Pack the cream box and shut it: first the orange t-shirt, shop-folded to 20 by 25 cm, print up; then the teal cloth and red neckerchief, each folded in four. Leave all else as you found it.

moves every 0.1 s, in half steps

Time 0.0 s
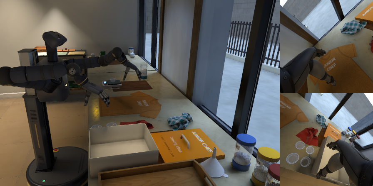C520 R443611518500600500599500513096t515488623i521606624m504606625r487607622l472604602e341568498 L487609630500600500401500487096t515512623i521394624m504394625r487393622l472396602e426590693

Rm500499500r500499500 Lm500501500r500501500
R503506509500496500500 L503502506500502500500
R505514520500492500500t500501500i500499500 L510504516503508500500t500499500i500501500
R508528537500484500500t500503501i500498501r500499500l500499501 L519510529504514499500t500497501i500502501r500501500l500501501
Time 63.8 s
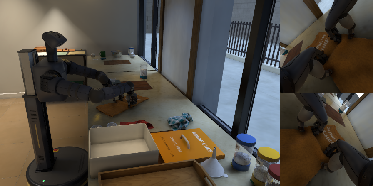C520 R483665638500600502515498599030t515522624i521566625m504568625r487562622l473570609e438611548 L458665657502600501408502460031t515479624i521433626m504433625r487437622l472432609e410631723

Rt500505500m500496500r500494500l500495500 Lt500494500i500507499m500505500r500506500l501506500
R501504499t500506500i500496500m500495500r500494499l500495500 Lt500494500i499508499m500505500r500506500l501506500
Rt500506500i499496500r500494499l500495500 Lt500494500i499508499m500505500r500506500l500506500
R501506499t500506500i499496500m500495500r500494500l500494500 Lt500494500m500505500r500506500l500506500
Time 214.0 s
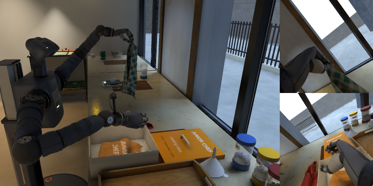C520 R499617496513542590599500486053t515513624i521581625m504581625r488581622l472583609e408604402 L486542634566574511427567487000t515461625i521450626m504452626r488453622l472451609e385571665

L532498456500510500500 B500500525
R501500501 L531500454500510500500 B500500525
L532500453500510500500 B500500525
L534500454500510500500e526482484 B500500525
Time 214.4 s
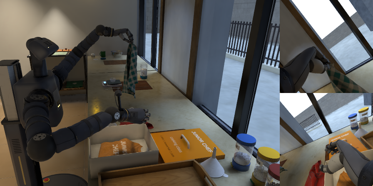C520 R501617508506542590600500493053t515513624i521581625m504581625r488581622l472583609e418604406 L486542634566574511427567487000t515461625i521450626m504452626r488453622l472451609e381568664

L534500454500510500500e526482484 B500500525
L534498454499510499500e529484484 B500500526
R499498501 L534500454499510499500 B500500526
L534500454501510499500 B500500526
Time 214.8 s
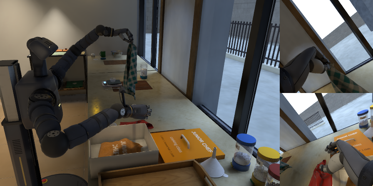C520 R502617518500542591600500500053t515513624i521581625m504581625r488581622l472583609e428604412 L486542634566574511427567487000t515461625i521450626m504452626r488453622l472451609e377565663

L535500453501510499500 B500500525
L535500453500510500500 B500500525
L534498451500510500500 B500500525
L532498453500510500500e529486481 B500500526
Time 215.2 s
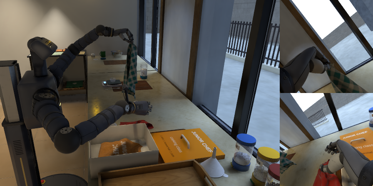C520 R503617530492542590600500508053t515513624i521581625m504581625r488581622l472583609e437604418 L486542634566574512427567487000t515461625i521450626m504452626r488453622l472451609e375562661

L534500454500510500500e529486481 B500500526
L534498454499510499500e530488482 B500500525
R500500497 L534500454499510499500 B500500524
L534500454500510500500 B500500524
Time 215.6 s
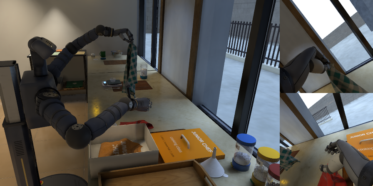C520 R503617541486542589599500516053t515513624i521581625m504581625r488581622l472583609e445604424 L486542634566574511427567487000t515461625i521450626m504452626r488453622l472451609e372560658

L534500454500510500500 B500500524
L532500456500510500500 B500500524
R499498499 L531500457501510499500 B500500523
R500498497 L531500457501510499500 B500500523
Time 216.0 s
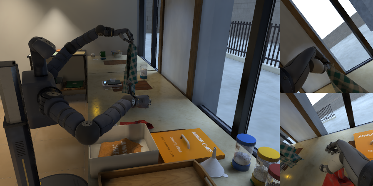C520 R502617552479542588597500523053t515513624i521581625m504581625r488581622l472583609e452604431 L486542634566574512427567487000t515461625i521450626m504452626r488453622l472451609e371559656

L531500457500510500500e529490481 B500500522
R500500497 L531498457499510499500e527488479 B500500522
L529498458499508499500 B500500521
R500500497 L529500461500508500500 B500500521
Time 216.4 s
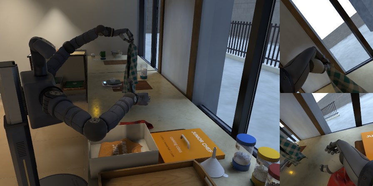C520 R500617561474542587596500529053t515513624i521581625m504581625r488581622l472583609e458604437 L486542633566574511427567487000t515461625i521450626m504452626r488453622l472451609e369557653

R500500497501502499500 L529500461500508500500 B500500520
R500500497 L528500462500508500500 B500500519
R500500497 L526500461500508500500 B500500518
R500500497 L525498462500508500500 B500500518
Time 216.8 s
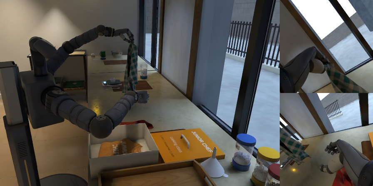C520 R499617568470542586594499533053t515513624i521581625m504581625r488581622l472583609e463604443 L487542632566574511427567487000t515461625i521450626m504452626r488453622l472451609e369557651

R500500497 L525500465500508500500 B500500517
R500500497 L523500469500508500500e520494484 B500500516
R500498497 L522500468500508500500 B500500516
R500498494 L521498469500506497500 B500500515
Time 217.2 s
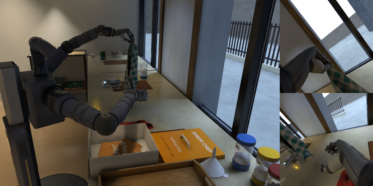C520 R497617575466542584592499538053t515513624i521581625m504581625r488581622l472583609e467604448 L487542632566574510427567488000t515461625i521450626m504452626r488453622l472451609e368556648

R500500494500502500500 L519500471500506497500 B500500514
R502500496 L519500474500506500500 B500500513
R502500496 L519498474500506500500 B500500512
R502500496 L518500475500504500500 B500500511
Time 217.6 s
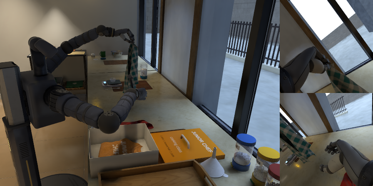C520 R496617579463542583591499541053t515513624i521581625m504581625r488581622l472583609e470603451 L488542631567574510427567488000t515461625i521450626m504452626r488453622l472451609e368556646

R500500494 L516500476500504500500 B500500510
L516498479500504500500 B500500509
R500500497500502500500 L513498482500504500500 B500500508
R502500496 L512500483500504500500 B500500508
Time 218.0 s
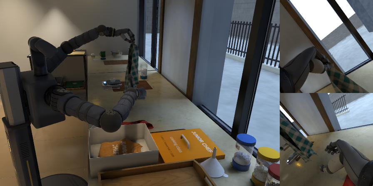C520 R495617582462542582591500542053t515513624i521581625m504581625r488581622l472583609e471603454 L489542630566574510427567489000t515461625i521450626m504452626r488453622l472451609e368556644

L510500485500504500500 B500500507
R502498496 L509500486500504500500 B500500505
R503498494 L507500487 B500500504
R502498493500502500500 L507500487500502500500e504494493 B500500504
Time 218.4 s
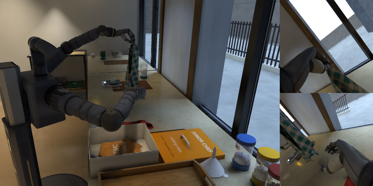C520 R494617583461542582590500543053t515513624i521581625m504581625r488581622l472583609e472603455 L489542630566574509427567489000t515461625i521450626m504452626r488453622l472451609e369556643

R500500494 L506498492
L503498494
R502500496 L503500494500502500500
R502500496 L503500494
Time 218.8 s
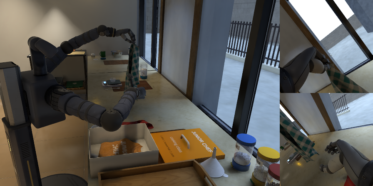C520 R494617583461542582590500543053t515513624i521581625m504581625r488581622l472583609e472603455 L490542629567574509427567490000t515461625i521450626m504452626r488453622l472451609e369555642

R502500496500502500500 L503500497
hold
hold
hold
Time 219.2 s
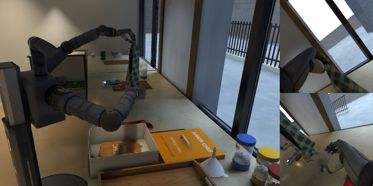C520 R494617582462542582591500542053t515513624i521581625m504581625r488581622l472583609e472603454 L490542628567574509427567490000t515461625i521450626m504452626r488453622l472451609e369556642

hold
hold
hold
hold
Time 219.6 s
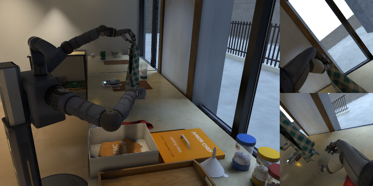C520 R494617582462542582591500542053t515513624i521581625m504581625r488581622l472583609e472603454 L490542628567574509427567490000t515461625i521450626m504452626r488453622l472451609e369556642

hold
hold
hold
hold
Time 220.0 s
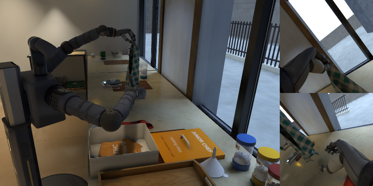C520 R494617582462542582591500542053t515513624i521581625m504581625r488581622l472583609e472603454 L490542628567574509427567490000t515461625i521450626m504452626r488453622l472451609e369556642

hold
hold
hold
hold
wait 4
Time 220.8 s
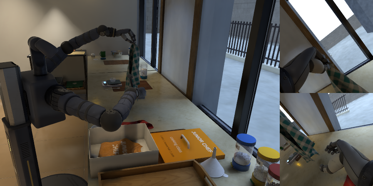C520 R494617582462542582591500542053t515513624i521581625m504581625r488581622l472583609e472603454 L490542628567574509427567490000t515461625i521450626m504452626r488453622l472451609e369556642

R498502507r500499500l500499500
R495504518503500500500t500505500i500497500m500498500r500497500l500497500
R494508531506500503500t500503500m500497500
R492512538506500503500t500505500m500498500r500496500l500496500
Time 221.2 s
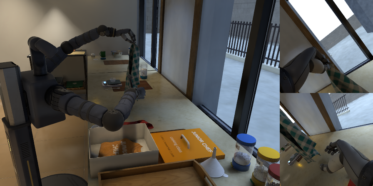C520 R494618586461540583591499542048t515516624i521579625m504579625r488579622l472581609e473604457 L490542628567574509427567490000t515461625i521450626m504452626r488453622l472451609e369556642

R489518544506500503500t500502500i500497500m500497500
R486518546507500504500t500503500m500499500r500496500l500496500
R486520546506500503500t500509499i500495500m500497500
R485520545504500502500t500501500i500499500m500499500r500497500l500497500
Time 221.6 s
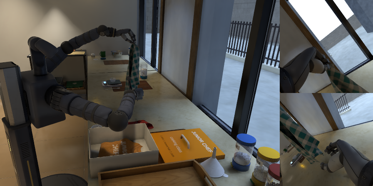C520 R491622597460535585590500543039t515522624i521575625m504576625r488575622l472576609e477609465 L490542628567574509427567490000t515461625i521450626m504452626r488453622l472451609e369555642

R485520542t500505499i500497499m500497499
R485520536501500501500t500499500i500498500m500497500r500498500
R487516527t500502500m500499500
R488512520t500507499i500496500m500499500
